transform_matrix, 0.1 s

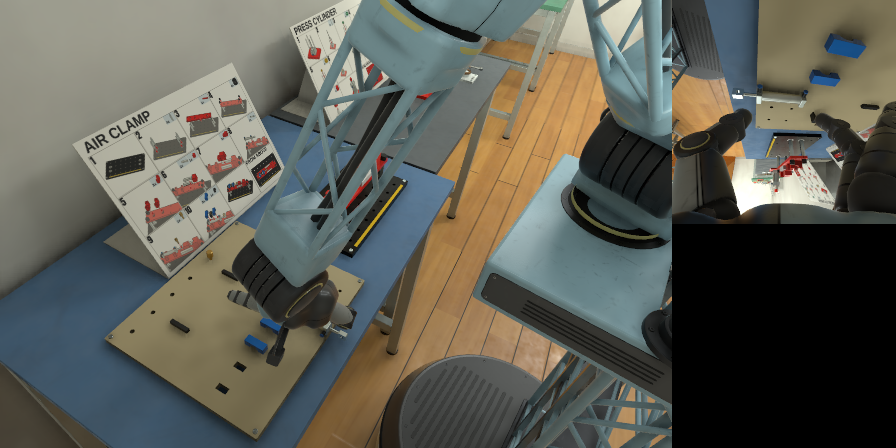R 401 337 927, 22 -44 -87, 95 31 8, 87, tips 0 -56 176, 30 125 157, 0 54 178, -30 123 159. Camera 109 683 1547, 42 -60 -68, -79 -61 5
matrix: -0.236 0.947 0.220 0.401 0.844 0.312 -0.436 0.337 -0.481 0.083 -0.873 0.927; gripper: 0.087; thumb: 0.000 -0.056 0.176; index: 0.030 0.125 0.157; middle: 0.000 0.054 0.178; ring: -0.030 0.123 0.159

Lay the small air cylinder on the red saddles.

matrix: -0.054 0.989 0.135 0.401 0.831 0.119 -0.543 0.340 -0.553 0.083 -0.829 0.929; gripper: 0.088; index: 0.030 0.124 0.157; middle: 0.000 0.055 0.178; ring: -0.030 0.125 0.156
